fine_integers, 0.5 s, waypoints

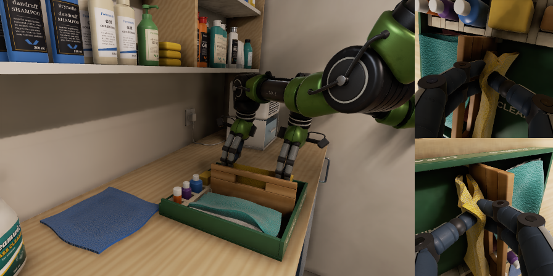R 380 -91 109, 11 47 -88, 0 88 47, 0, tips 0 -15 144, 12 0 145, -12 4 147. L 543 -100 109, 15 46 -88, 1 -89 -46, 0, tips 0 11 144, 12 -6 147, -12 -6 145. Base. Camera 292 553 386, 43 -86 -27, -89 -45 2
38043,-9115,10927,414,29447,7318,0,0,-1479,14427,1152,-5,14541,-1151,397,14652,54326,-10000,10929,-26541,324,-2029,0,0,1119,14350,1151,-556,14714,-1152,-600,14471,0,0,0

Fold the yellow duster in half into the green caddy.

38056,-11351,9427,440,29473,7071,0,0,-456,14017,1151,-765,14189,-1152,-568,14186,54339,-12236,9429,-26695,317,-2026,0,0,300,13968,1151,459,14150,-1152,-138,14318,-1,-67,1
